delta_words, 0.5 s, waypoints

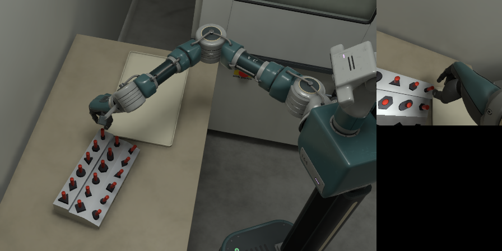R -155 1282 983, 0 100 0, -82 0 57, 12, tips 15 28 124, 15 66 126, 6 44 72, -10 40 65, -22 39 60. Base. Camera 2213, 8 79 61, 100 -10 0

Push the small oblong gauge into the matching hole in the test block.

R right 18 up 13 near 7 open 18t500486500i500514500m500499502r500500500l500500500 B500500500
